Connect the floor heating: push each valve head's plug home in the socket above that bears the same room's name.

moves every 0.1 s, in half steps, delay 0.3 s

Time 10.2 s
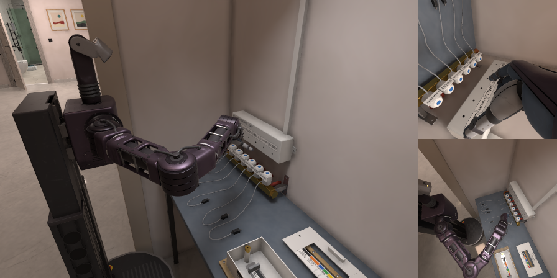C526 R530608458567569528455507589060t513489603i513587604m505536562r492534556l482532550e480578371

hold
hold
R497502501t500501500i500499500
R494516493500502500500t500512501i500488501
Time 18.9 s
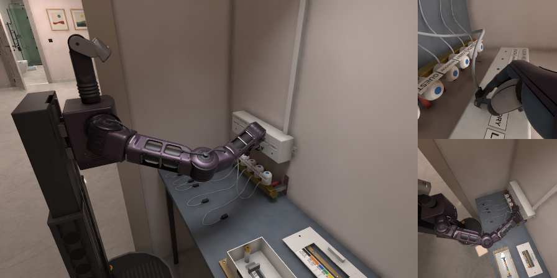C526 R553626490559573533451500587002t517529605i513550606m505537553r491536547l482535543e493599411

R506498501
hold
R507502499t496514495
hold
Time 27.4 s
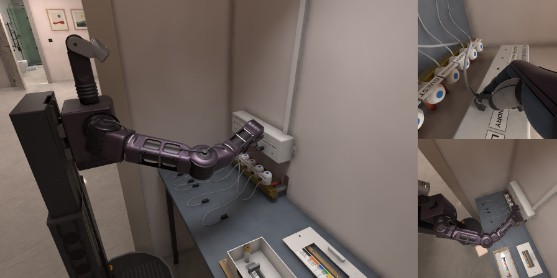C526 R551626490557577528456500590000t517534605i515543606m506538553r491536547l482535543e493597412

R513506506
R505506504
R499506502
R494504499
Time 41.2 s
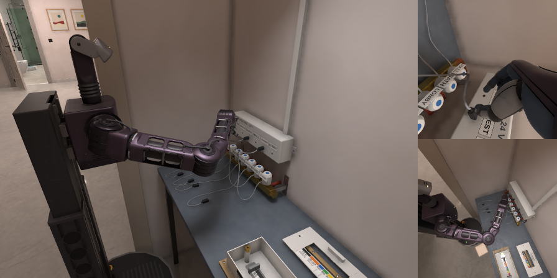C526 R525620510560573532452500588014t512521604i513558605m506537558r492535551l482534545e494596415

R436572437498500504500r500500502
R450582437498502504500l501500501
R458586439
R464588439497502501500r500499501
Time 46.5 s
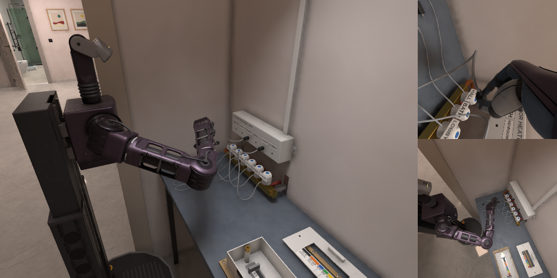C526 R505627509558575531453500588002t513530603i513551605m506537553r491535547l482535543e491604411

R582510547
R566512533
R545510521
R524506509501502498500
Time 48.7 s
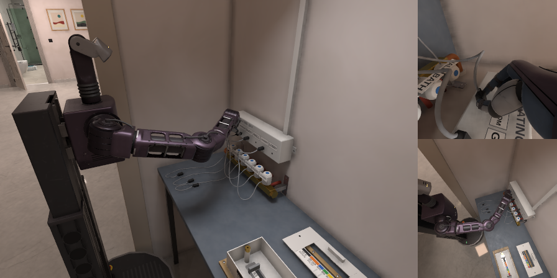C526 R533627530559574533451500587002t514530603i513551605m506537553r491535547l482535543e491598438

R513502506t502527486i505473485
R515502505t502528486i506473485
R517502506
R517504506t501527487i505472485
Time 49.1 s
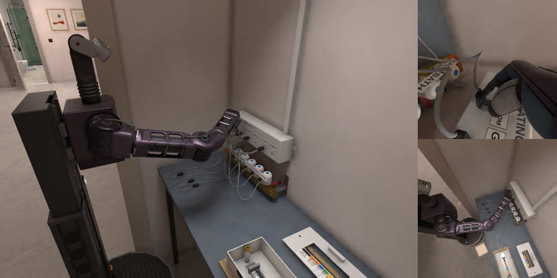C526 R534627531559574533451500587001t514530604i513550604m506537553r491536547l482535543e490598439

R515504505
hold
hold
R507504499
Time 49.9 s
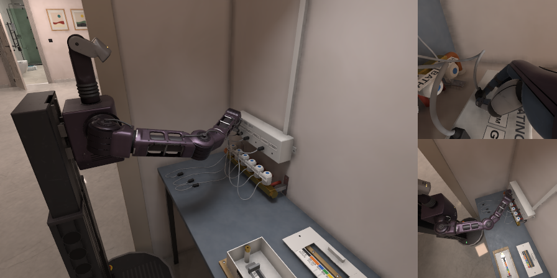C526 R535627531559574533451500587001t515531604i513551604m506537553r491536547l482535543e490597441

R495500497
hold
hold
Rt501521491i504477489
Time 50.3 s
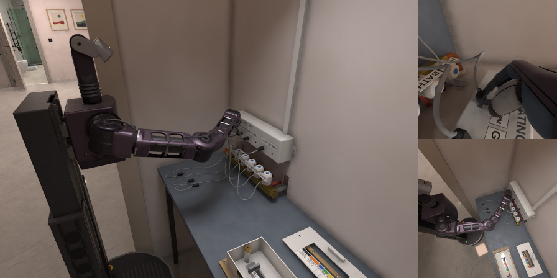C526 R534627531559574533451500587001t513531604i513551605m506537553r491536547l482535543e490598439

R498498499t500507498i501492498
Rt500499500i500501500
Rt500498500i499502500
hold
R497496501
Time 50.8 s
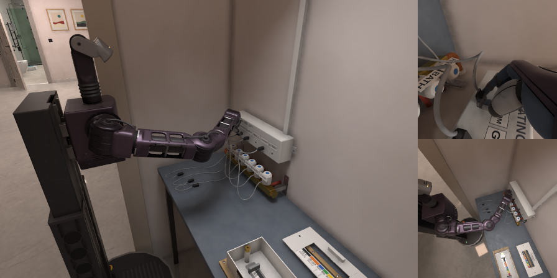C526 R534627531559574533451500587002t513530604i513552605m506537553r491536547l482535543e490598439

R488486497t500493500i500505500m500500501r500499501l500500501
R474474490i500507500m500498503r500499504l500499503
R455464479t500493500i500506500m500499506r500499503
R436462471i500501500m500500507r500499506l500498504e514488445
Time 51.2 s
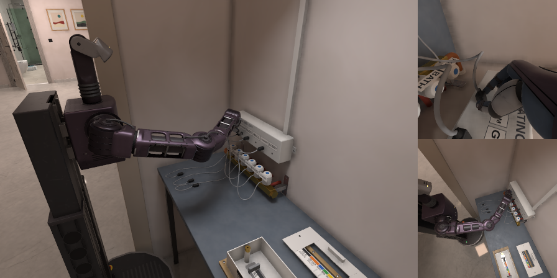C526 R534627531559574533452500587005t513528604i513554605m506537553r491536547l482535543e490598439

R417476461m500500505l500500503
R405498458m499501504
R404518455t500499501r500500502l501500501
R406534454499502502500l501500501
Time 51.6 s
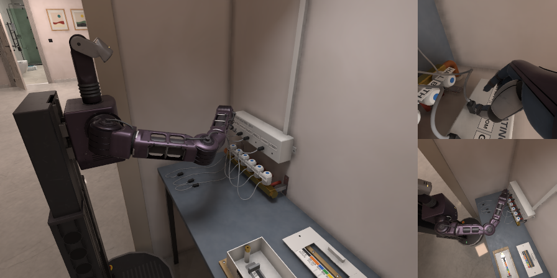C526 R524620526560573533452500588014t513521604i513559605m506536559r492534552l482533547e493596431

R415554456m500500501r500500501
R425568461499504502500l500500501
R435580463498506504500
R443586465498506504500
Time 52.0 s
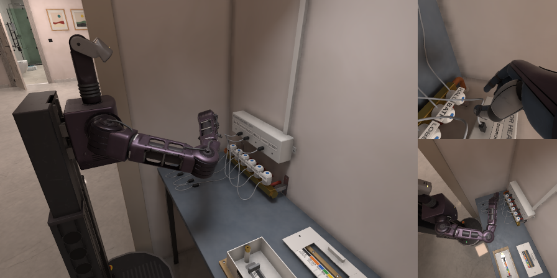C526 R506624516560573532453500588015t513520605i513559605m505537562r492534555l482533549e493600419

R448592465498506504500
R450594466499506502500l500499501
R452594467497506501500
R451590468497506501500
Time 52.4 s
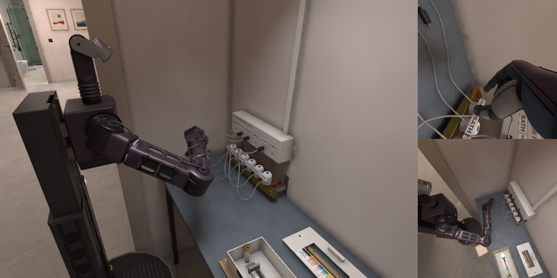C526 R493641508559575529456500590015t513520605i513559605m505537562r492534555l482533549e488612411

R453586469499506502500
R457576474499506502500
R468560479
R478542485499504502500
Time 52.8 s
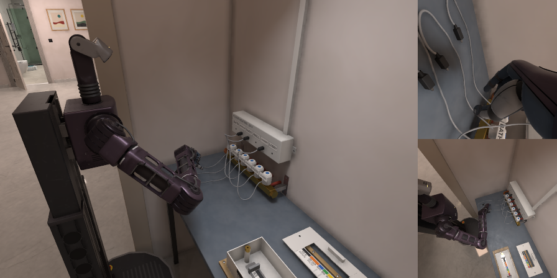C526 R483660501560576526460500592015t513520605i513559605m505537562r492534555l482532550e479625404

R488522492
hold
R499500502
hold
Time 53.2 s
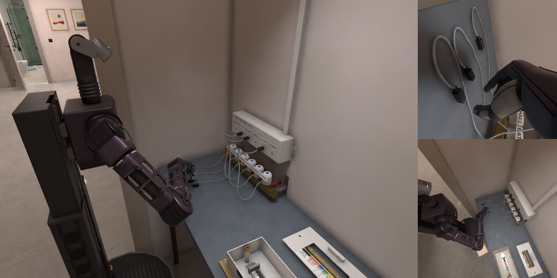C526 R478671497559577524463500593015t513520605i513559605m505537562r492534555l482532550e471632400

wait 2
R499514502
R499528502
R499536502
R499538502500498500500t500501499
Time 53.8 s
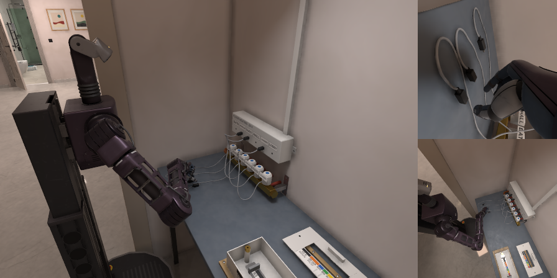C526 R477672497559577524463500593015t513520605i513559605m505537562r492534555l482532550e470633400

R499534502t500506499i500496500m500500499l501500499
R499526502t500502500i500498500m500501500l501500500
Rt500505499i500496499m500500499l501500499
R498504499t500499500i499500500m500500501l500501500
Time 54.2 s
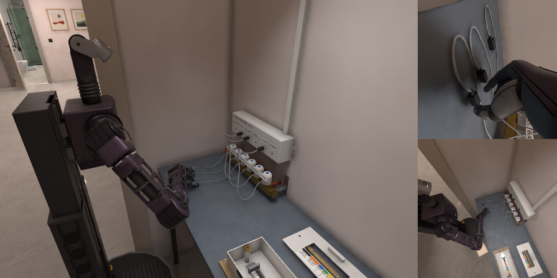C526 R478678497559577524463500593015t513520605i513559605m505537562r492534555l482532550e468635400

Rt500499500
Rt500502501i500498501
R499500502i500496501
Rt500504500i501495500l500499500
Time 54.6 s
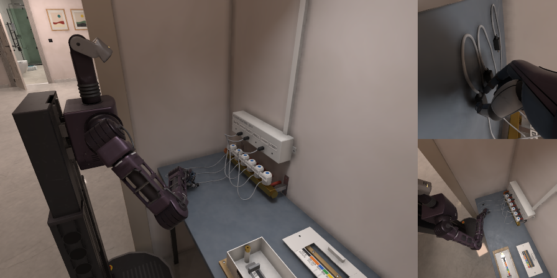C526 R478681497559577524462500593010t513524604i513556605m505537562r492534555l482533550e467636400

Rt500505500i501494500
Rt500505500i501493500
Rt500503500
Rt500505498i500494498m500500499
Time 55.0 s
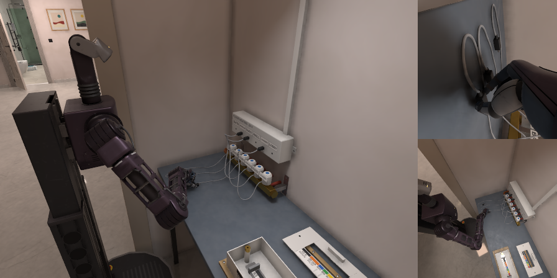C526 R478682497559577524462500593006t513526605i513552606m505537563r492534555l482533550e467636400

Rt501511496i502490495m500500497r500500498l501501498
Rt502516494i503486493
Rm500500497r500500497
Ri502485495m500500497l501500498
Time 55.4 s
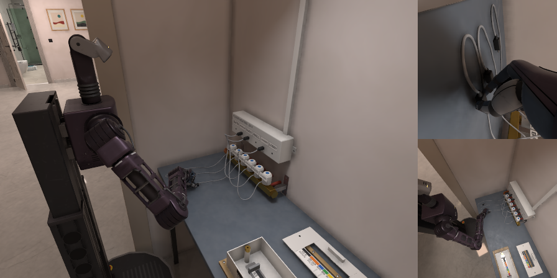C526 R478681497559577524462500593004t513527605i513550606m505537562r492534555l482532550e467636400

Rr500500498
Rm500500497r500500498l500500498
hold
Ri502485494m500500497r500500498l500500498
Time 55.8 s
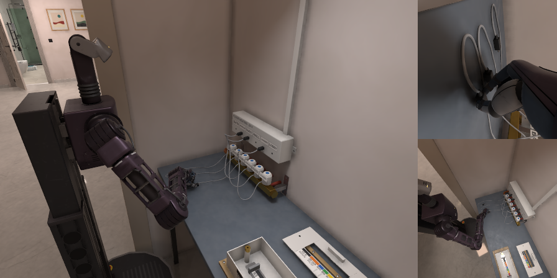C526 R478681497559577524462500593002t513528604i514550605m505537558r492534552l483533547e467636400

hold
Rm500500498r500500498l500500498
hold
R500500500m500501498r500501498l500501499
hold
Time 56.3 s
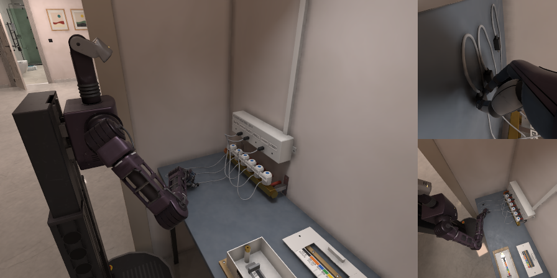C526 R478681497559577524462500593002t513528604i514549606m505537555r492534550l482533545e467636400

hold
R499500502
R499496502
R499478502
R499454502
R500428500
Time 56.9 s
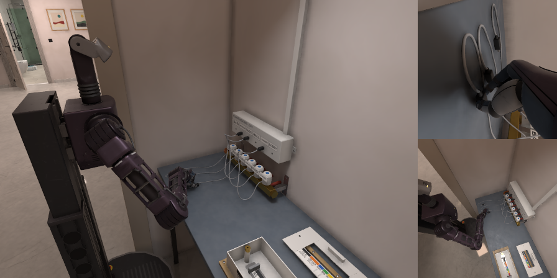C526 R478682497559577524462500593003t513528604i513549606m505538553r492535548l482534544e467636400

R503408499e538462498
R511396494
R523396489501498498500
R536404479
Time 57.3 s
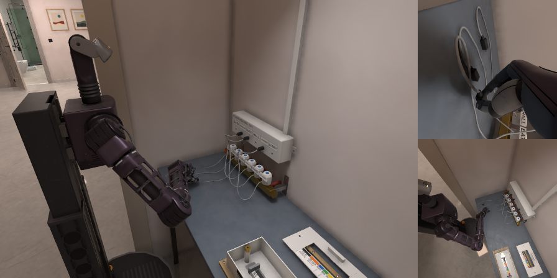C526 R478671497559577525462500593003t513528604i513549606m505538553r492535548l482534544e470633399

R549410470500498500500
R564422461498496499500
R573436457499494497500
R582448452501496498500
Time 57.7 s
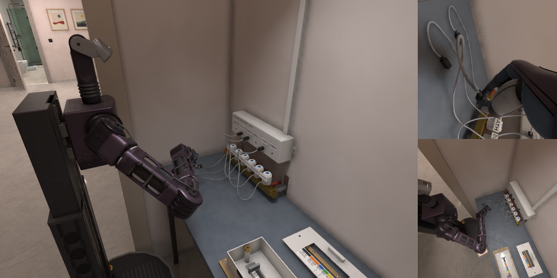C526 R482652494560576525461499592003t513528604i513549606m505538553r492535548l482534544e478622397

R585454449501496498500
R588458448501496498500
R588460448501494498500
R585462449
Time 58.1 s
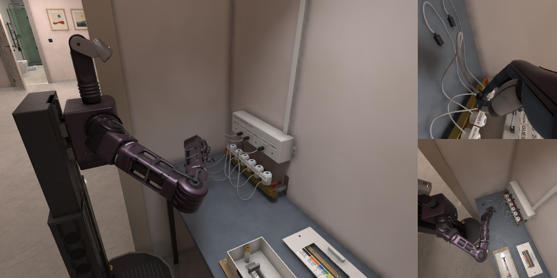C526 R500637484559576527458500591003t513528604i513549606m505538553r492535548l482534544e483607387

R586462452501496498500
R592468459501496498500
R599474473501496498500
R602486494501496498500
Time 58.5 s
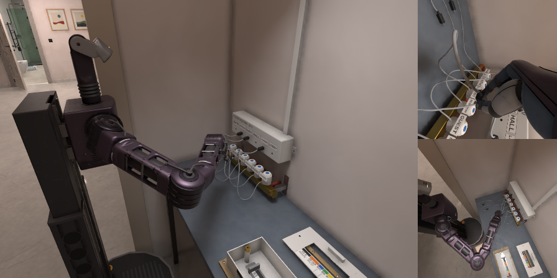C526 R518629473559575530455500589003t513528604i513549606m505538553r492535548l482534544e483595378

R601498516
R594506530
R582510538
R560512532
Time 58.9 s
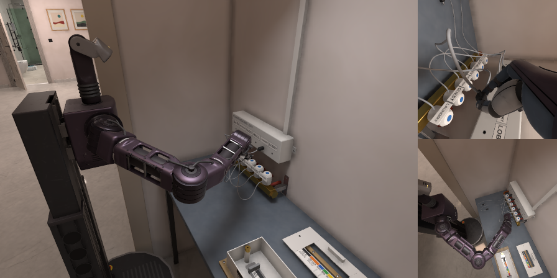C526 R536625468559574532453499588003t513528604i513549606m505538553r492535548l482534544e485593381

R540508523
R518504513
hold
hold
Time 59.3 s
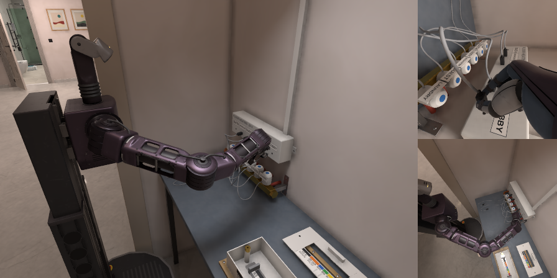C526 R555627475559574532452499588003t513528604i513549606m505538553r492535548l482534544e491595397

hold
hold
hold
hold
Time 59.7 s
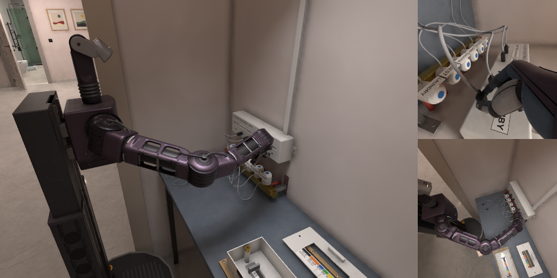C526 R557627475559574532453500588003t513528604i513549606m505538553r492535548l482534544e492596401

hold
R501496503
R504496506499500502500
R507496508
R508498506
R509498504
R506498505
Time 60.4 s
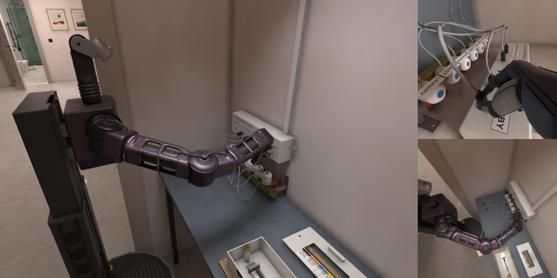C526 R557627476559574532453500588003t513528604i513549606m505538553r492535548l482534544e492595402

R506498505
hold
hold
hold
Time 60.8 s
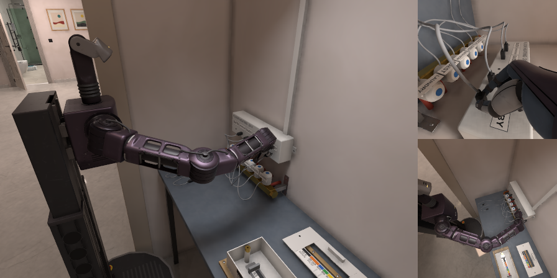C526 R559627477558575532453500588003t514528604i514549605m505538553r492535548l482534544e493595405

R505502503t501518493i503482492r500501499l500501499
R511502505t502528487i505474486
R513502506t502530485i505471483
R514502509t502531485r499501500
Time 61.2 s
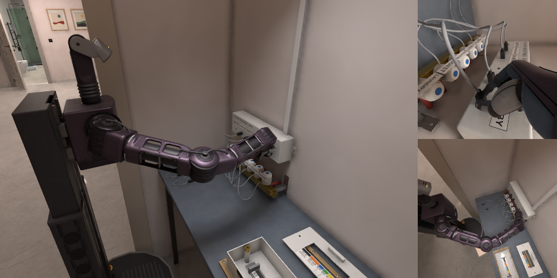C526 R559627477559575532453500588003t514528604i514549605m505538553r492535548l482534544e493595406

R516504508t502530485
R518506508i505471483
R518506508
hold
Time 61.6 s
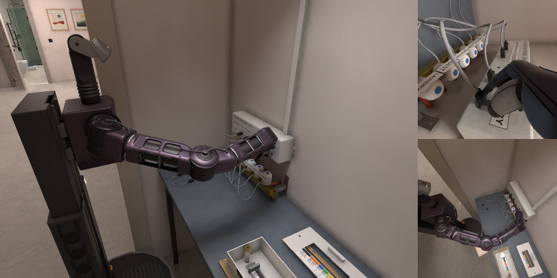C526 R560627477558575532452500588002t515529604i514549605m505538553r492535547l482535543e493595408

hold
hold
R504504500
R496502498e497496479
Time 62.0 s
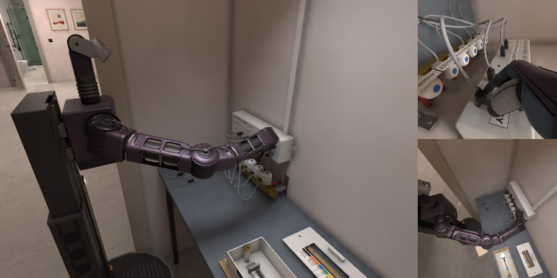C526 R561627478558575532452499588002t516529604i514549605m505538553r491536547l482535543e494595410

R495502497
R492500498
R492500498
hold
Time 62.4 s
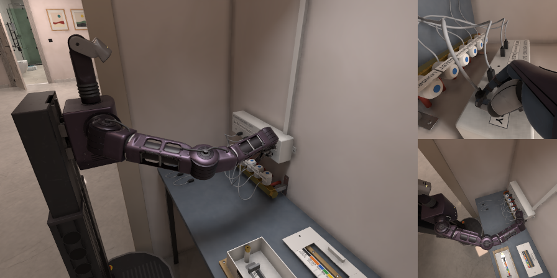C526 R561627478558575532452500588002t516529604i514549605m505538553r491536547l482535543e493594408

hold
R496498500t503524490i505477489
Rt501508497i502492497
R498498499t500499500i500501500
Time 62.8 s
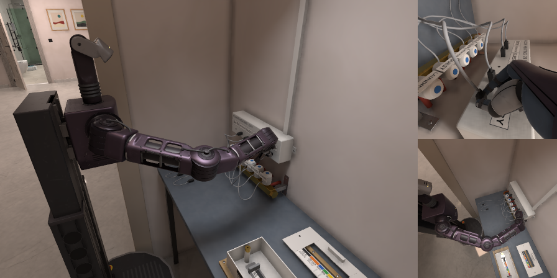C526 R560627477559574532453500588002t514529604i513549605m505538553r491536547l482535543e493594406

R496496498
R486484496t500497500i500501500
R472472489t500496500i500503500
R450462479t499492500i499507499m500499504r500500501l500499503
R431462468m500499503r500498505
R413478460t499496500m500499507r500499504l501498505
